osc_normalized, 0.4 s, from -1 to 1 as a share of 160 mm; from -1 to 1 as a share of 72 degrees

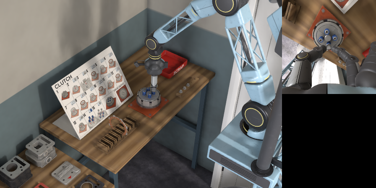R 634 13 122, 0 0 -100, 59 -80 0, 14, tips 0 -20 176, 30 125 157, 0 18 178, -30 125 157. Base. Camera -359 1367 1486, 48 -60 -65, -78 -63 1

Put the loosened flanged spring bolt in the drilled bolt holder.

[0.002, -0.001, -0.001, 0.003, 0.000, -0.557, 0.81, 0.000, 0.000, 0.000, 0.000, 0.000, 0.000, 0.000, 0.000, 0.000, 0.000, 0.000, 0.000, 0.000, 0.000, 0.000]
